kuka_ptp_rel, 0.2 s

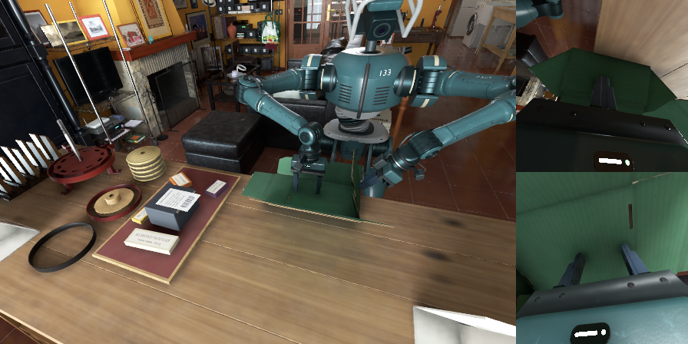R joints 96 35 -108 102 -92 73 -115, 464 -133 865, 8 0 -100, 4 -100 0, 66. L joints 106 38 -119 103 -54 39 -45, 455 46 912, 1 -60 -80, 100 2 0, 0. Torso joints 348. Base. Camera 1153 -19 1450, -74 -32 -59, -35 93 -6

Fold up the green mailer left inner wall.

R: GRIP(66.0)
L: PTP_REL {A1 1.78, A2 0.99, A3 -0.17, A4 0.64, A5 -0.22, A6 1.84, A7 0.56}
